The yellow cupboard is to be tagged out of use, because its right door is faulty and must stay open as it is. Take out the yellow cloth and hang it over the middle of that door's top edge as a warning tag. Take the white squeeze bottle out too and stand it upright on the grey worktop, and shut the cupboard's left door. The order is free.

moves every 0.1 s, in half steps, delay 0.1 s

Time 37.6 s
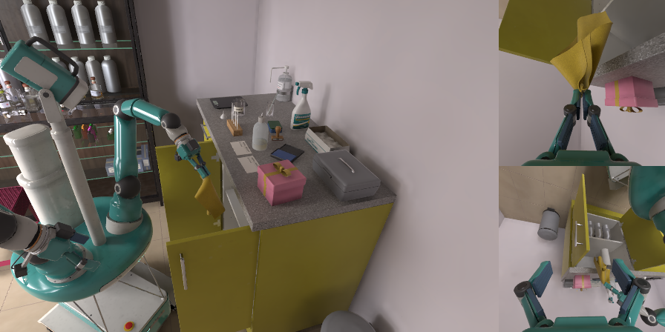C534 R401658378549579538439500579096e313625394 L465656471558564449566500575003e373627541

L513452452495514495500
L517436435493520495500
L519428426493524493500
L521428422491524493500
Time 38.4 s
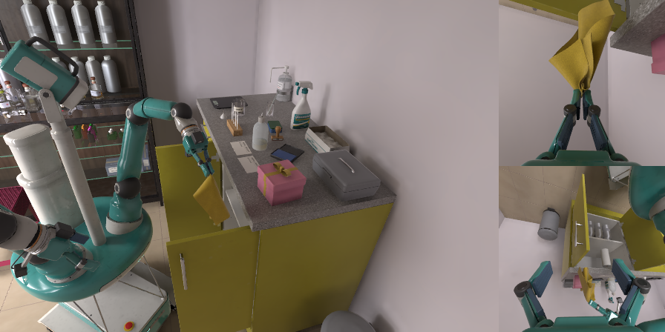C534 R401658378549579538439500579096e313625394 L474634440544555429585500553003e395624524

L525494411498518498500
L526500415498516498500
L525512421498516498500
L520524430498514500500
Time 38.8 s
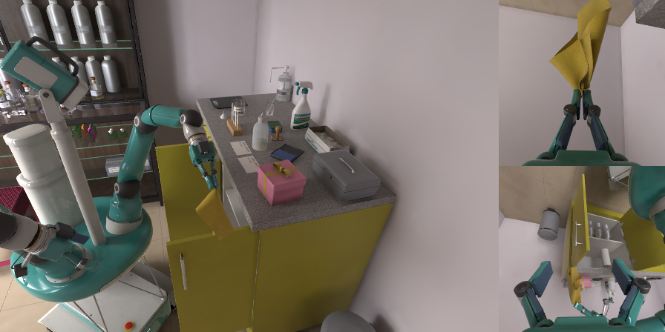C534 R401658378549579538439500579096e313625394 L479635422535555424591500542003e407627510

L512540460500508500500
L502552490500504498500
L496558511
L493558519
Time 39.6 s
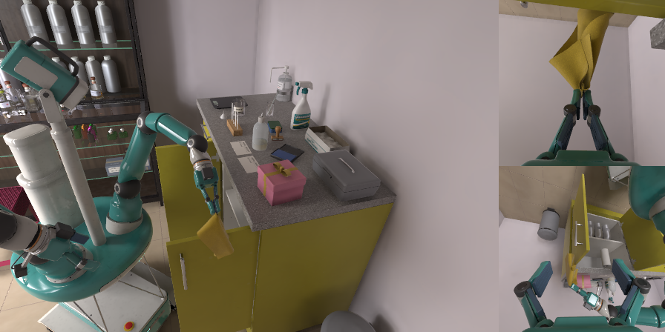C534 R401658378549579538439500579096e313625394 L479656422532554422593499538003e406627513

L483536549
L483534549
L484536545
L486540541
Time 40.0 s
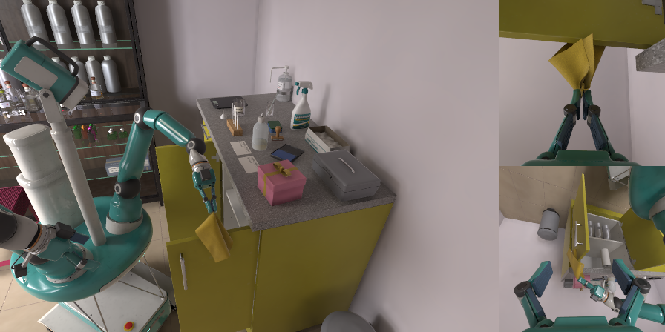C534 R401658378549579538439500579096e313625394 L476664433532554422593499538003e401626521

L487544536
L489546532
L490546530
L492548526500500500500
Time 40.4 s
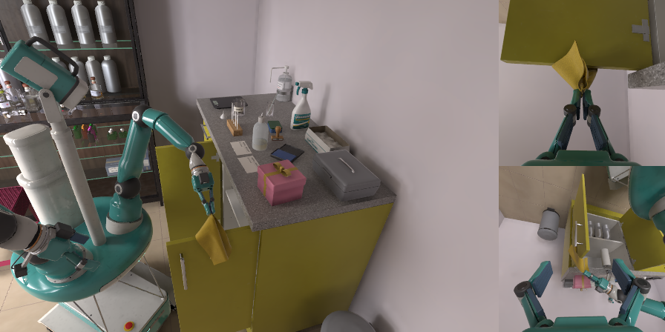C534 R401658378549579538439500579096e313625394 L473674440532554422593499538003e397625525

L492548517498500500500
L495548509496500499500
L498546502496500499500
L501544496496500499500
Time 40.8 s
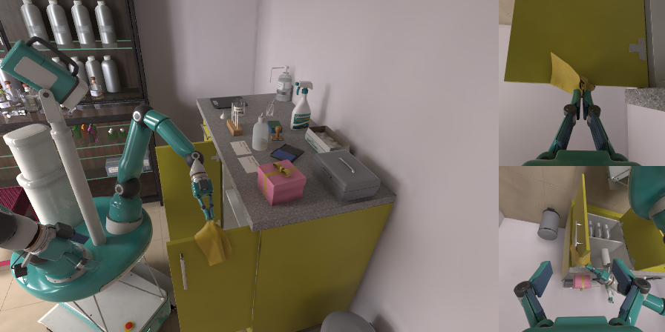C534 R401658378549579538439500579096e313625394 L472686443532552421593500538003e399626526

L503538493495500497500
L501534496495500497500
L500518498
L500504498
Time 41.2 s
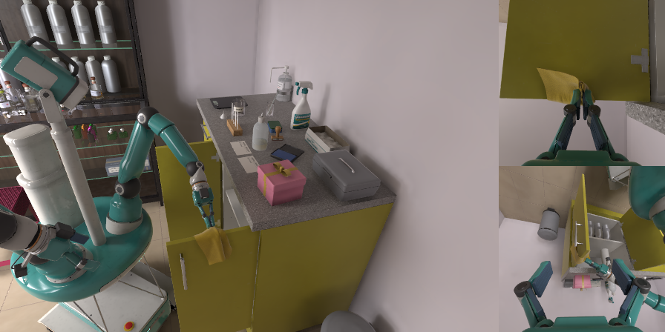C534 R401658378549579538439500579096e313625394 L473693442533549419592500538003e403627524

hold
hold
hold
hold
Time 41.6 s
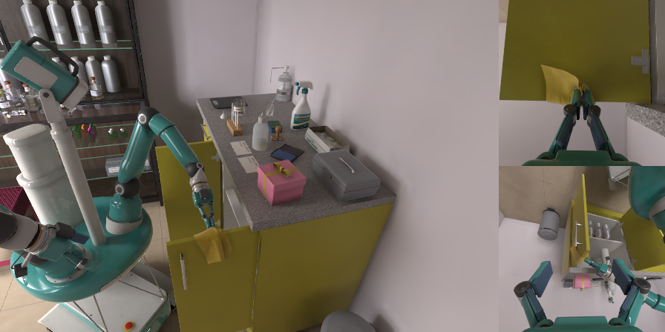C534 R401658378549579538439500579096e313625394 L473693442533549419593500538003e403627524

hold
hold
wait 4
L497504509
L494510515498500500500
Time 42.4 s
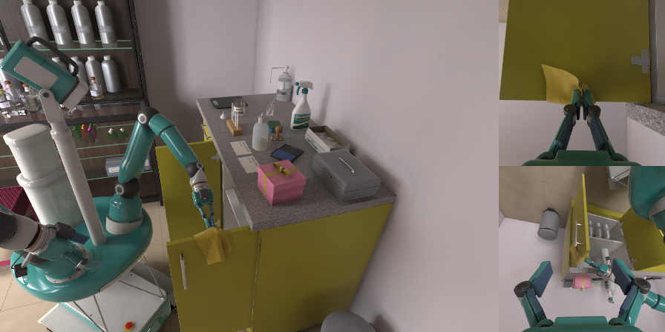C534 R401658378549579538439500579096e313625394 L472694442533549419593500538003e403627524

L493512519
L492512517
L496506511
hold
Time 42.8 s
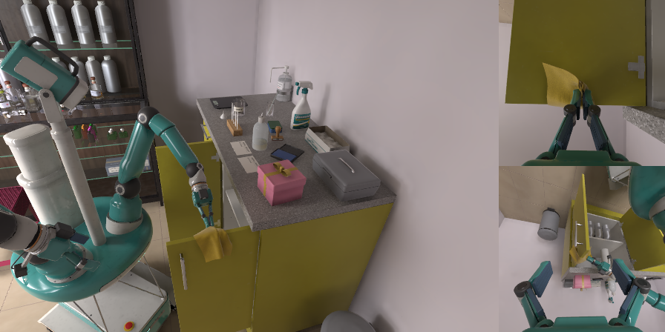C534 R401658378549579538439500579096e313625394 L471696446533548419592500538003e402627526

L500498500
hold
hold
hold
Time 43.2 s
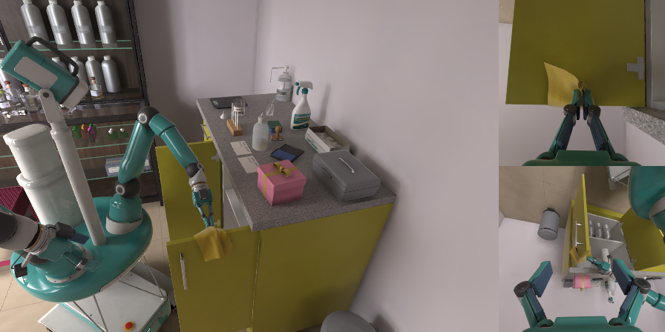C534 R401658378549579538439500579096e313625394 L471696446533548419593500538003e402627526

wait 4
L500498500500500500540
L500498500500500500540
L500498500500500500540
hold
hold
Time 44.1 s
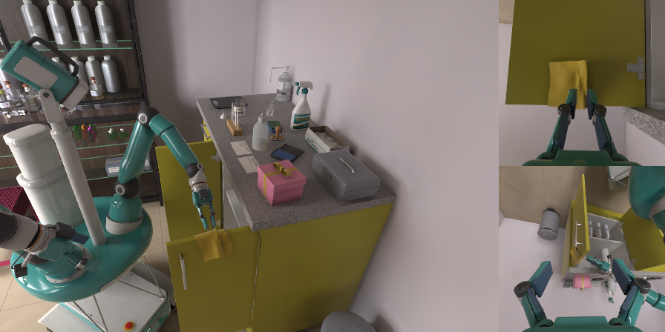C534 R401658378549579538439500579096e313625394 L471696446533548419592500538030e403627526

hold
hold
hold
hold
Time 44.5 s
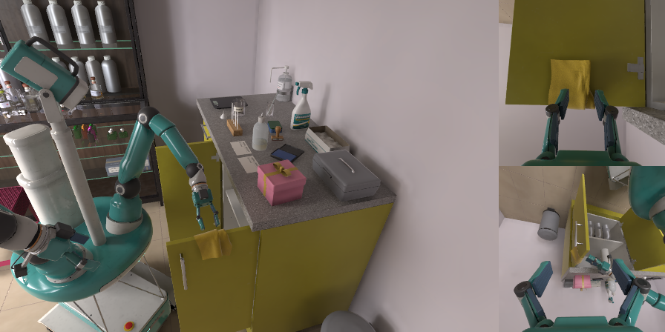C534 R401658378549579538439500579096e313625394 L471696446533548419592500538044e403627526

hold
hold
hold
L492488515506500501500
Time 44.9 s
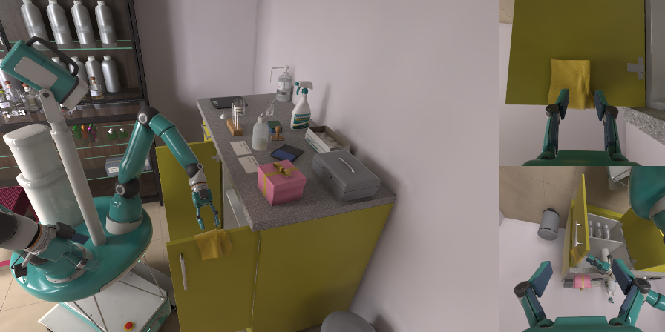C534 R401658378549579538439500579096e313625394 L471696446533548419592500538044e403627526

L486478530513502504500
L484466541519502507500
L484462545524500511500
L490456542528498514500
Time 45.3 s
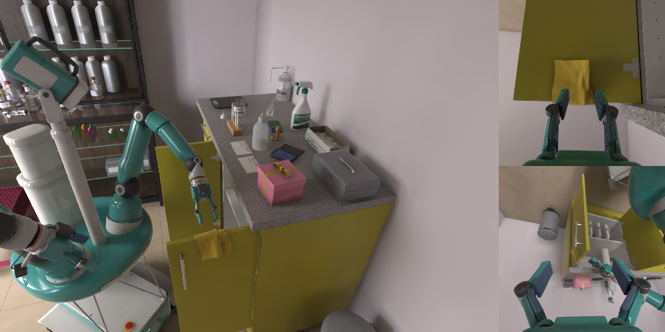C534 R401658378549579538439500579096e313625394 L469693451531556423593500537044e397626528

L493450537533498515500
L498448541535494515500
L497448551535488515496
L494460566526478512500
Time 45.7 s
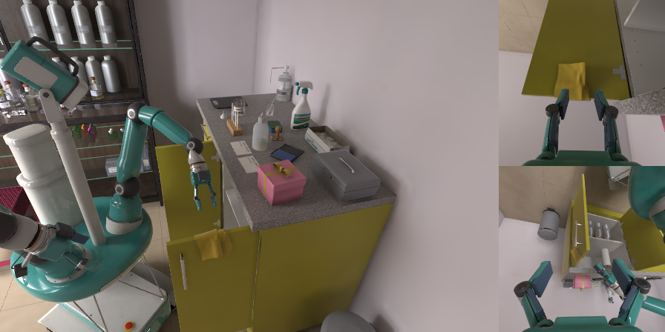C534 R401658378549579538439500579096e313625394 L467682461526576441592500540044e390625530

L489476576515468508493
L486488581507464505500
L486494581503462504496
L487496579500462502500
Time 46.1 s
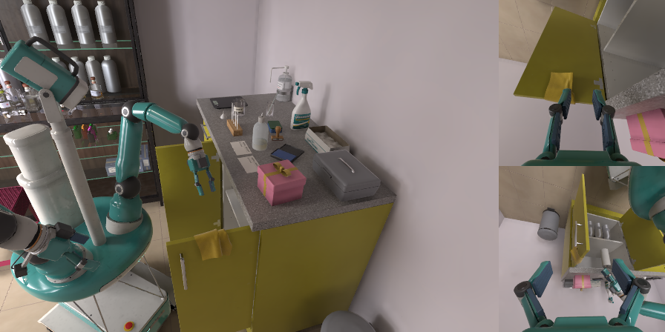C534 R401658378549579538439500579096e313625394 L466677475532583454582500557037e383625534

L489496576502462502497
L487496579502462502500
L487498579502462502497
L487496579502462502500
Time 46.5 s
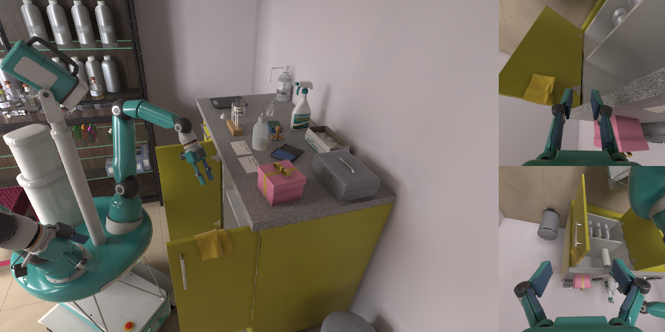C534 R401658378549579538439500579096e313625394 L463677492542584465563501578031e371625537

L487496577502462502496
L487496579502462502500
L486498581500462502495
L482496586501462504500
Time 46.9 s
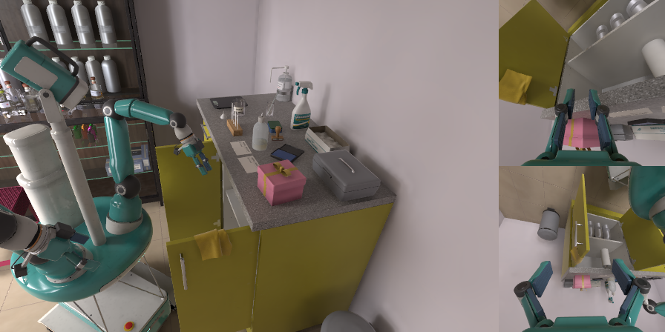C534 R401658378549579538439500579096e313625394 L461676509550584479539501592024e362626537

L477494590501462508495
L470492596502462512500
L462494601502464514495
L457492602500466516500
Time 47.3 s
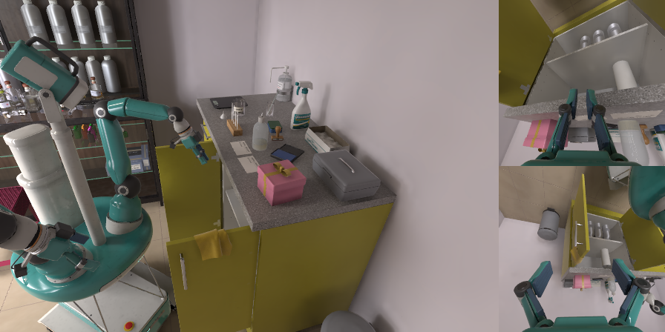C534 R401658378549579538439500579096e313625394 L455676530548587494508502600014e354625529

L453492602499470520496
L453490602500472524500
L450490600500474524494
L446492599498476525500
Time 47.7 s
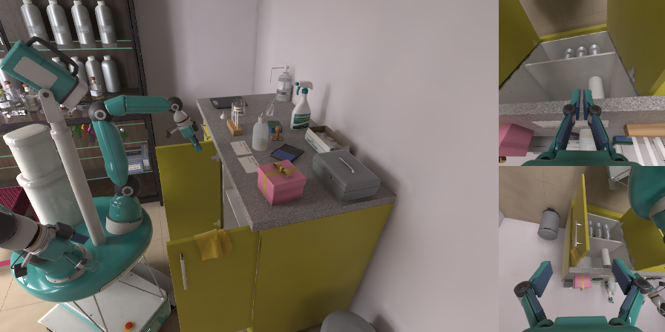C534 R401658378549579538439500579096e313625394 L445674552535594503486502599003e360622520

L444494597497478523500
L441496596499484520500
L437500594499490518500
L433504591498494514500
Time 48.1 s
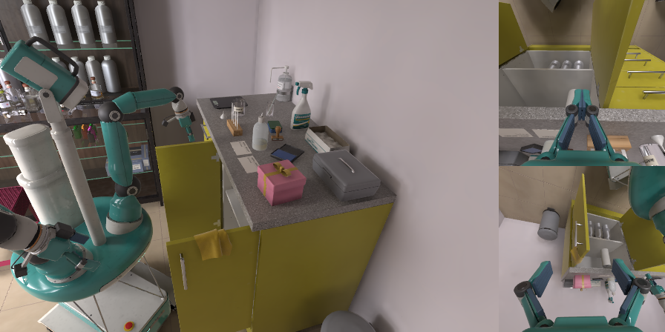C534 R401658378549579538439500579096e313625394 L433673572520598505471501596000e373620518

L430508589498498512500
L433518583498500512500
L438532574498502510500
L455552551499502508500
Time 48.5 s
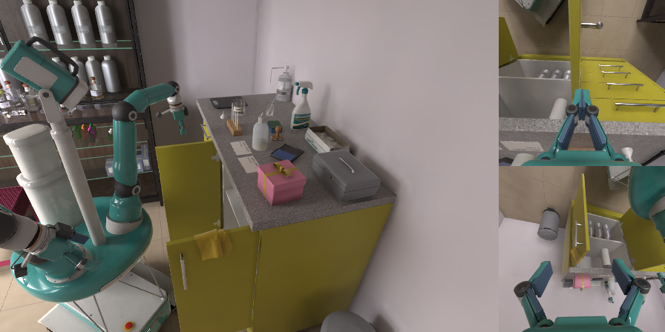C534 R401658378549579538439500579096e313625394 L418676590511599503469501595000e383622524

L476572526
L493580505
L501578494
L507560479
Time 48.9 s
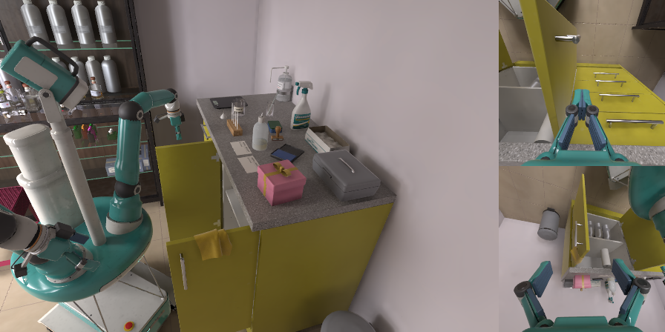C534 R401658378549579538439500579096e313625394 L414689595509600503470500595000e384623527

L513536466500500500500
L517516453502498498500
L518508447503496493500
L523506440504492487500
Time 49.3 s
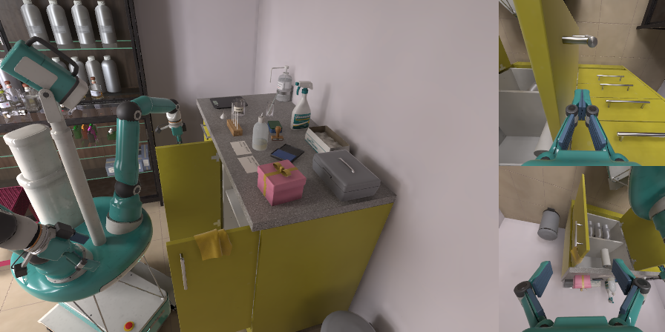C534 R401658378549579538439500579096e313625394 L416699587510599504469499595000e381621521

L528508433505488481500
L532508432507488479500
L536508432509490476500
L545508433509490476500
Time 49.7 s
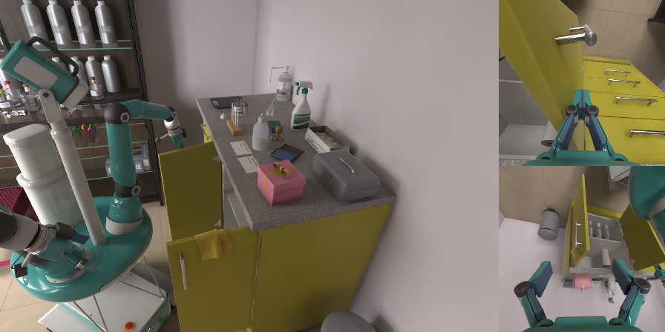C534 R401658378549579538439500579096e313625394 L422701575521597509462500593000e374620513

L551508436511490478500
L556508441511490478500
L561508446511492476500
L556506457509494480500
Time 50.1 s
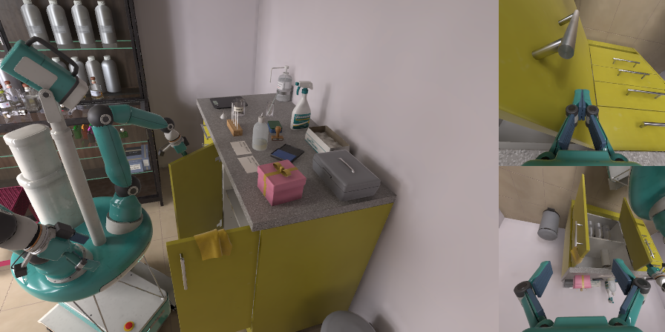C534 R401658378549579538439500579096e313625394 L434704560537591520455499589000e358621512

L546504469506496485500
L539504476504496487500
L537502478504496487500
L536502483504496489500
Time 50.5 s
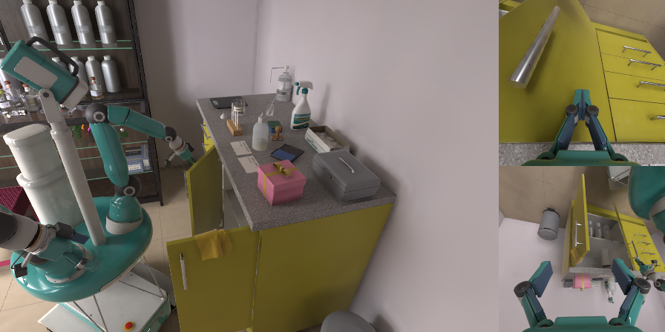C534 R401658378549579538439500579096e313625394 L443705554546585526452499588000e356622520

L536502486506496489500
L536504486506496489500
L536502486504496489500
L543504488506494487500
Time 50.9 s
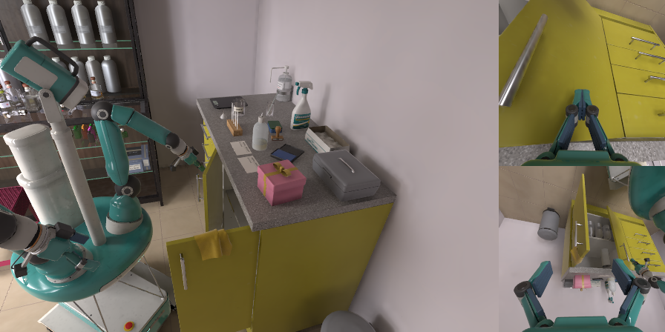C534 R401658378549579538439500579096e313625394 L450706551551581530450499587000e359623524

L555504488510494484500
L559504489510496484500
L557502491508496485500
L550502497508496485500
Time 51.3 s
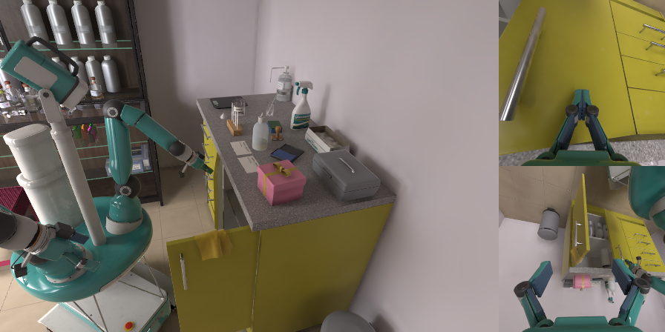C534 R401658378549579538439500579096e313625394 L461707548557574536447499585000e369623530

L546502499508496487500
L542502500506496489500
L538502500506496489500
L535500503506498489500
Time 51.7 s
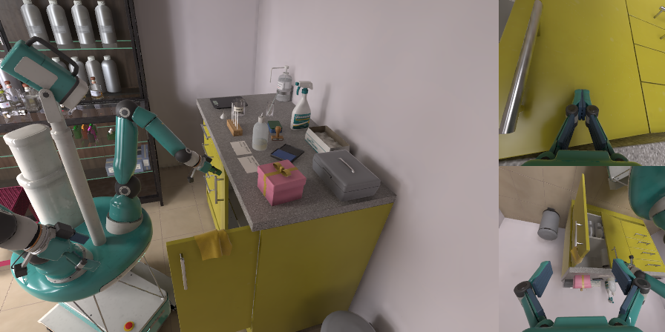C534 R401658378549579538439500579096e313625394 L471709547562566542445500583000e380624532

L533500503507498491500
L523500503
L510500499502500498500
hold
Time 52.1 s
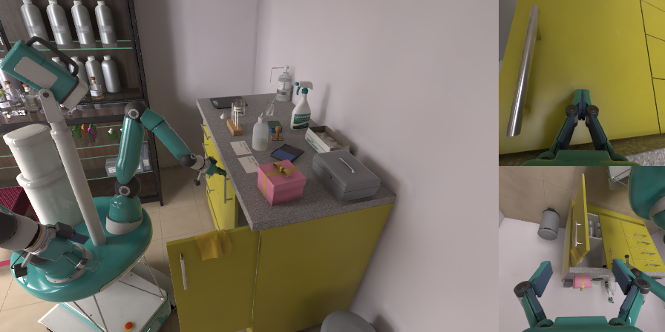C534 R401658378549579538439500579096e313625394 L478709548566560545443500582000e388625532

hold
L488488498500500500510
L475476494498500500526
L458462488496500503500
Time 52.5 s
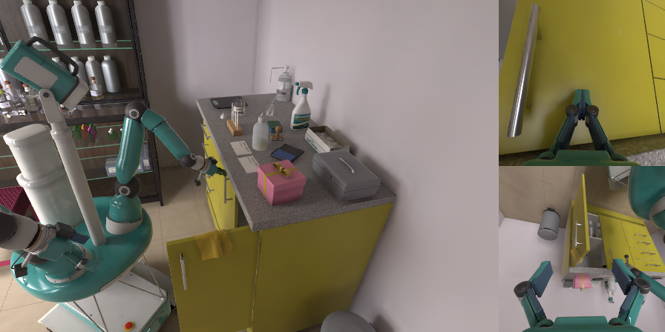C534 R401658378549579538439500579096e313625394 L477709547566560545443500582000e387625532

L449456485495500507540
L446456488494500511532
L448460490492502515538
L452466491490502518500
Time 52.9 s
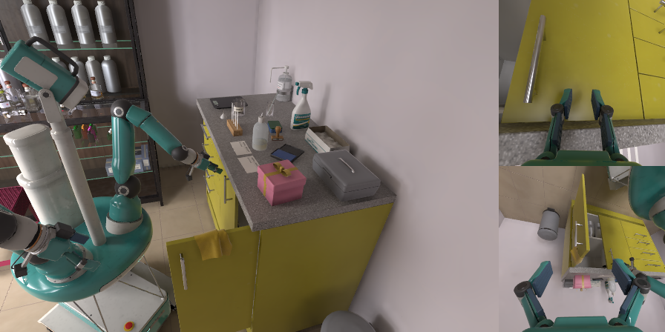C534 R401658378549579538439500579096e313625394 L466699544562565543443500582048e368624533

L454468491489502518529
L454470491487502518500
L454470491487502518526
L462474491488502516500
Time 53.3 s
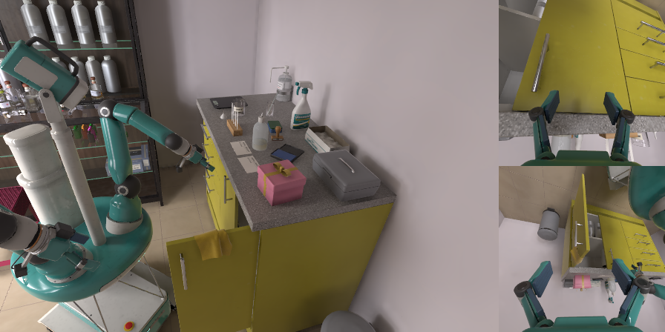C534 R401658378549579538439500579096e313625394 L457694543555575537445500583081e359625534

L471480492492502513500
L483488496495502509500
hold
hold
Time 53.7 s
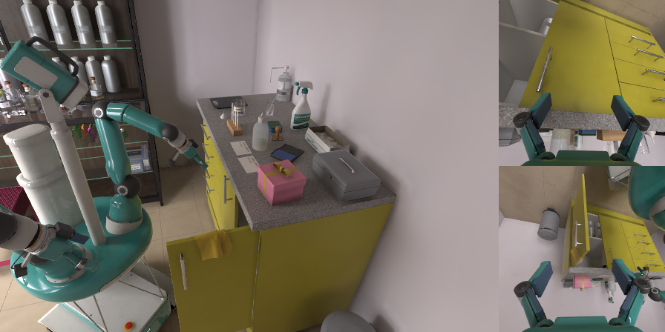C534 R401658378549579538439500579096e313625394 L451690541549582531446500584096e353627534

hold
L500498500
hold
hold
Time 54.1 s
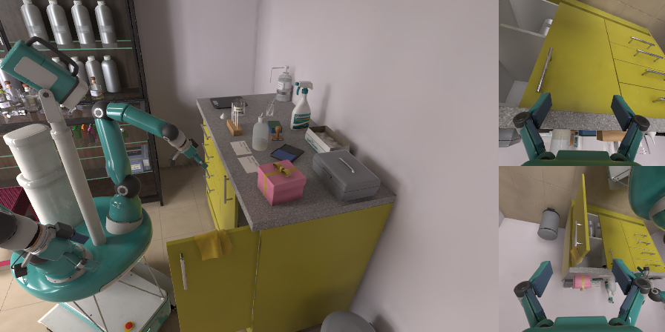C534 R401658378549579538439500579096e313625394 L451690541548582531446500584096e353627534

hold
hold
hold
hold
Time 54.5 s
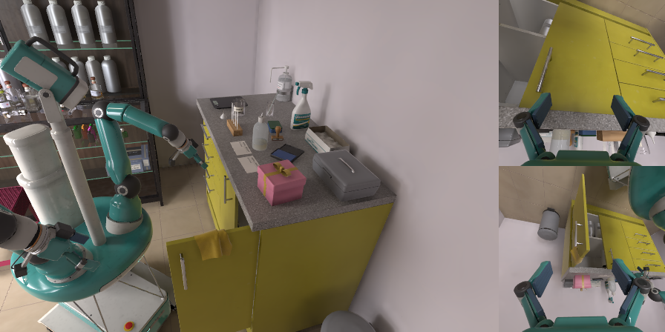C534 R401658378549579538439500579096e313625394 L451690541548582531446500584096e353627534

done
